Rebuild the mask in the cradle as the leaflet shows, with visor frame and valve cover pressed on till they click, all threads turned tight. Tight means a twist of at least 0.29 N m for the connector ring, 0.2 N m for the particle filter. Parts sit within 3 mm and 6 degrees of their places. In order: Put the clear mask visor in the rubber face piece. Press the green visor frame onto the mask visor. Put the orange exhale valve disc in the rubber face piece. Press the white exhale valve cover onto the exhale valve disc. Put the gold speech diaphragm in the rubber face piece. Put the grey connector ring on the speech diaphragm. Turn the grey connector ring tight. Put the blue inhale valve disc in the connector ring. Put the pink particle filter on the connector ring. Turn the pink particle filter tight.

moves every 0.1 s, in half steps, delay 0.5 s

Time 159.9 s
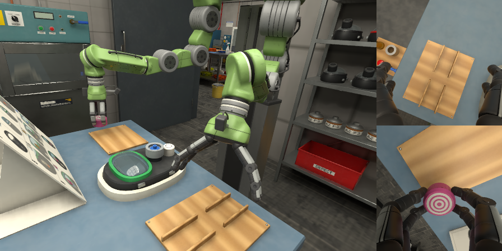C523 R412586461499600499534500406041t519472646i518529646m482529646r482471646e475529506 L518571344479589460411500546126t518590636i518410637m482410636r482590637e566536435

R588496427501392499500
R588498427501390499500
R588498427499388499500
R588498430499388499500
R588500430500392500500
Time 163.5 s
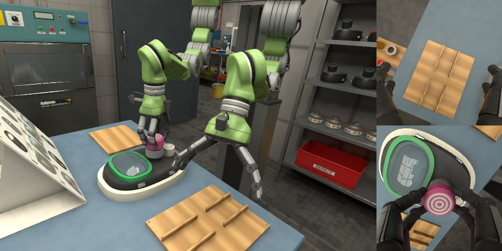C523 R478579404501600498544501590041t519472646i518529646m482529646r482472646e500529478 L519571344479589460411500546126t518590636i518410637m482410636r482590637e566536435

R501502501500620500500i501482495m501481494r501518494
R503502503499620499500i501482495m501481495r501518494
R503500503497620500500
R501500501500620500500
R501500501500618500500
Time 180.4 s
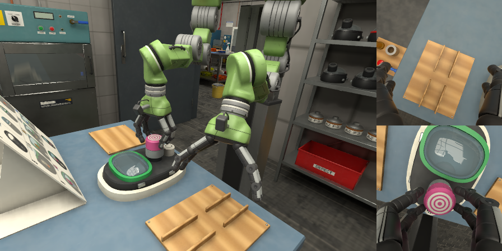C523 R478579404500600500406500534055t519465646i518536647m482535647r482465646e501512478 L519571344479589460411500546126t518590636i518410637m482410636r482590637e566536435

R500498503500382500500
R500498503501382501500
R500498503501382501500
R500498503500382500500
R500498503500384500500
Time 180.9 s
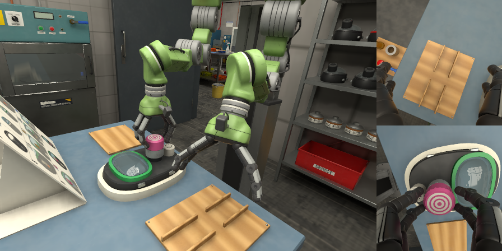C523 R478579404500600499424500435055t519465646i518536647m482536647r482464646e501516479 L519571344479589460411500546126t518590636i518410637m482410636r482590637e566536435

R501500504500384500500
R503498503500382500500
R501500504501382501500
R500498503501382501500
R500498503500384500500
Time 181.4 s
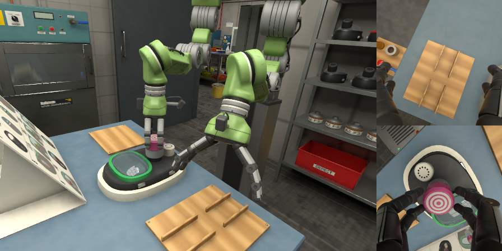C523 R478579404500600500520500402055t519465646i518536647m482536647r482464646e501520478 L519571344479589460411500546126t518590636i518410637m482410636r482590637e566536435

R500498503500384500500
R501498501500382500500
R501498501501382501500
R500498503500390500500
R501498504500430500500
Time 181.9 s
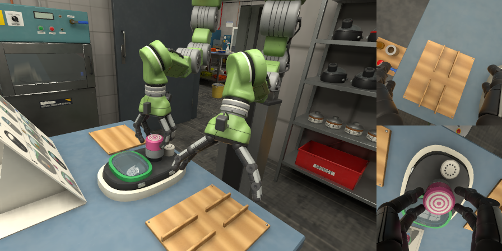C523 R478579404500600500595500470055t519465646i518536647m482536647r482464646e501524478 L519571344479589460411500546126t518590636i518410637m482410636r482590637e566536435

R500498503500472500500
Re499536493
Re498536494
hold
R501498504
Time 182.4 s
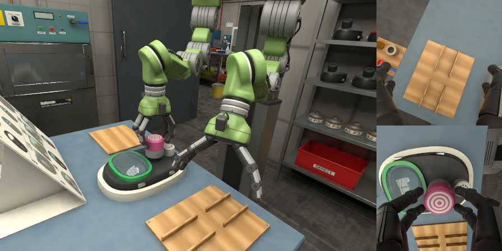C523 R478579404500600500576500565055t519465646i518536647m482536647r482464646e500528477 L519571344479589460411500546126t518590636i518410637m482410636r482590637e566536435

hold
Rt499502500i500497500m500497500r500502500
R500498503499504501500t499508500i500492500m500492500r500508500
R500498503499508501500t500511500i500488500m500488500r500512500
R500498503500514500500t500501500i500498500m500498500r500502500
R500498503500524500500t500503499i500492498m500493498r500505499
R500500503499560499500t500509497i500485495m500486495r500513496
R501498501499596499500t500513496i500480494m500481494r500518495
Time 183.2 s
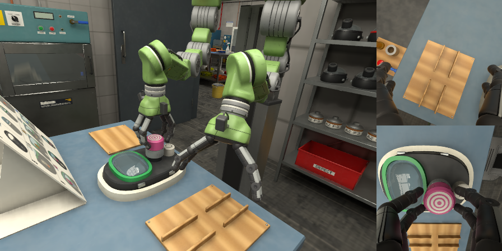C523 R478579404500600500573500569055t519465646i518536647m482535647r482465646e501528477 L519571344479589460411500546126t518590636i518410637m482410636r482590637e566536435

R500498503500614500500t500512497
R501498501500618500500i500482495
R501498501500620500500
R500498503497620500500
R500498503497620500500m500484496
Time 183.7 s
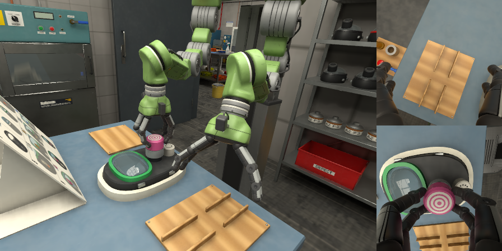C523 R478579404500600500587500550043t518471646i518530646m482529646r482471646e501527478 L519571344479589460411500546126t518590636i518410637m482410636r482590637e566536435

R501498501499620499500e499486499
R501498501499618499500
R501498501499618499500
R503498503499620499500
R501498501499620501500
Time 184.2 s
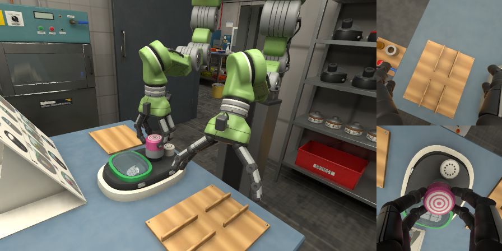C523 R478579404500600500586500449042t519471646i518529646m482528646r482472646e501522478 L519571344479589460411500546126t518590636i518410637m482410636r482590637e566536435

R501498501499620501500
R501496501497618500500
R501498501497620500500
R501498501497620500500
R501498501500618500500
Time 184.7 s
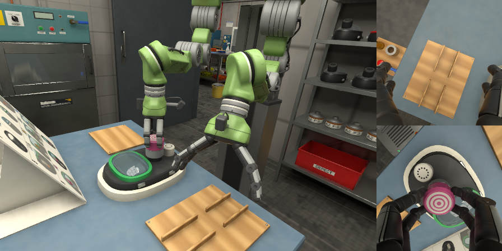C523 R478579404500600500495500400042t519471646i518529646m482528646r482472646e501518478 L518571344479589460411500546126t518590636i518410637m482410636r482590637e566536435

R501498501500616500500
R501498501499598501500
R501496501499576501500
R501496501499544501500
hold
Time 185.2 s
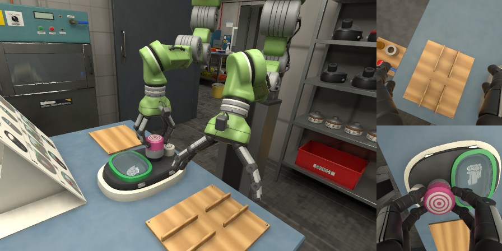C523 R478579404500600500410500457042t519471646i518529646m482528646r482472646e501512478 L519571344479589460411500546126t518590636i518410637m482410636r482590637e566536435

hold
R500498500
hold
Rt500509498i500487497m500487497r500511497
R500498500500504500500t500503499i500495499m500495499r500504499
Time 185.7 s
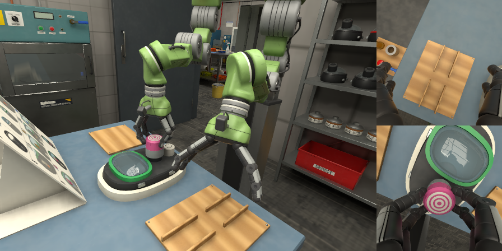C523 R478579405500600500405500530042t518471646i518529646m482529646r482472646e501510478 L519571344479589460411500546126t518590636i518410637m482410636r482590637e566536435

R500498500500500500500t500499500i500501500m500501500r500499500
Rt500499500i500501500m500501500r500499500e499512501
Rt500498500i500501500m500501500r500498500
Rt500498500i500502500m500502500r500498500
R500494503t500494500i500505500m500506500r500494500
R500474503t500489500i500511500m500512500r500487500
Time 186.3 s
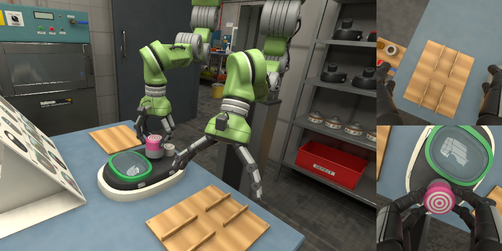C523 R478579405500600500405500530044t518470646i518530646m482530646r482472646e501510478 L519571344479589460411500546126t518590636i518410637m482410636r482590637e566536435

R498452507499500501500t500488500i500513500m500514500r500485500
R483438526493500504500m500509500r500490500
R466434546488500508500
R449442566484500512500
R440454577481500514500
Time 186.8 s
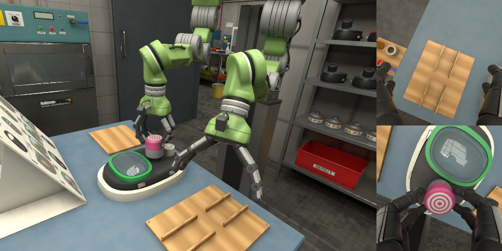C523 R478579404500600500405500530054t518465646i518534646m482535646r482466646e501511478 L519571344479589460411500546126t518590636i518410637m482410636r482590637e566536435

R436464581479500516500
R436468581479500516500
R437472580479500516500
R439474576479500516500
R451480562482500513500
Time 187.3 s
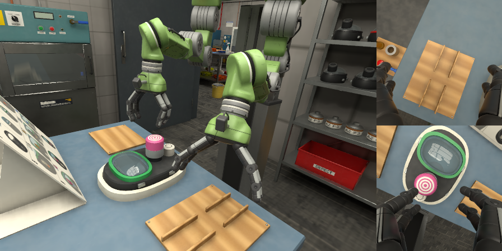C523 R471565411494599491405497531075t518455646i518546646m482546647r482454646e502509489 L519571344479589460411500546126t518590636i518410637m482410636r482590637e566536435

R465486547487500512500
R481492527491500508500
Re489550488
hold
hold
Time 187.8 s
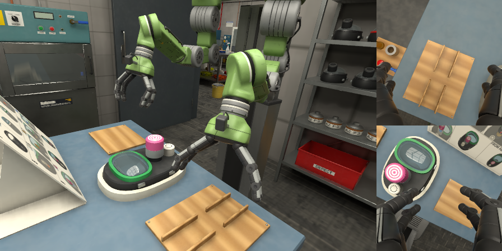C523 R453555432480593470406490532075t518455646i518546646m482546647r482454646e504523511 L519571344479589460411500546126t518590636i518410637m482410636r482590637e566536435

hold
hold
hold
hold
hold
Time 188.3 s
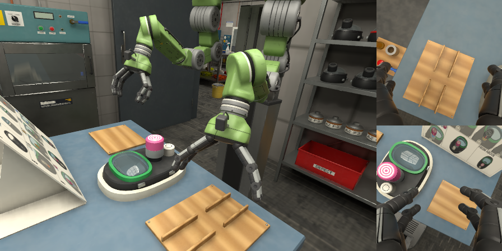C523 R450554437476590465406488533075t518455646i518546646m482546647r482454646e506527517 L519571344479589460411500546126t518590636i518410637m482410636r482590637e566536435

hold
hold
hold
R500498503
hold
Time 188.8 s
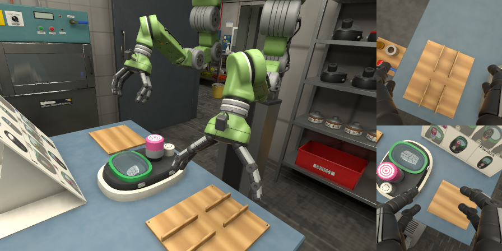C523 R450554437476590465406487533075t518455646i518546646m482546647r482454646e506527517 L519571344479589460411500546126t518590636i518410637m482410636r482590637e566536435

hold
hold
hold
hold
hold
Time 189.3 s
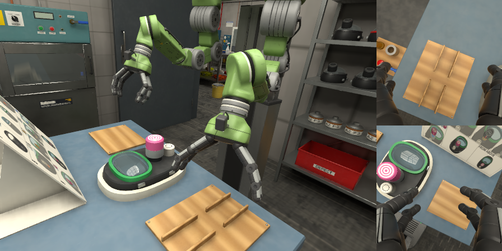C523 R450554437476590465406487533075t518455646i518546646m482546647r482454646e506527517 L519571344479589460411500546126t518590636i518410637m482410636r482590637e566536435

done
